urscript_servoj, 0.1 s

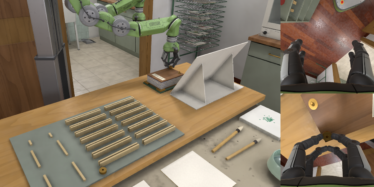R joints -13 27 29 41 40 -119 -139, 611 -75 85, 0 0 -100, -98 -21 0, 18, tips 18 -17 145, 18 17 145, -18 5 141, -18 -4 140. L joints 24 -25 83 53 59 -146 15, 438 354 168, 0 -1 -100, -94 33 0, 126, tips 19 74 147, 18 -74 147, -18 -74 147, -18 74 147. Torso joints 815. Base. Camera 352 -1447 651, 5 87 -49, 100 -5 2
servoj([-0.2268, 0.4751, 0.5004, 0.7128, 0.7066, -2.0835, -2.4195]) # right
rq_move(219) # right
set_thumb([0.018, -0.017, 0.145]) # right
set_index([0.018, 0.017, 0.145]) # right
set_middle([-0.018, 0.005, 0.141]) # right
set_ring([-0.018, -0.004, 0.140]) # right
servoj([0.4171, -0.4318, 1.4543, 0.9257, 1.0246, -2.5452, 0.2633]) # left
rq_move(0) # left
set_thumb([0.019, 0.074, 0.147]) # left
set_index([0.018, -0.074, 0.147]) # left
set_middle([-0.018, -0.074, 0.147]) # left
set_ring([-0.018, 0.074, 0.147]) # left
set_torso([0.815])
set_base([0.000, 0.000, 0.0000])

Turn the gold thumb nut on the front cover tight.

servoj([-0.2231, 0.5160, 0.5202, 0.6104, 0.6740, -2.0225, -1.9161]) # right
rq_move(250) # right
set_thumb([0.018, 0.013, 0.129]) # right
set_index([0.018, -0.024, 0.120]) # right
set_middle([-0.018, -0.023, 0.123]) # right
set_ring([-0.018, 0.024, 0.122]) # right
servoj([0.4173, -0.4324, 1.4551, 0.9260, 1.0250, -2.5456, 0.2634]) # left
set_middle([-0.018, -0.073, 0.147]) # left
set_ring([-0.018, 0.074, 0.146]) # left
set_base([0.000, 0.000, 0.0002])
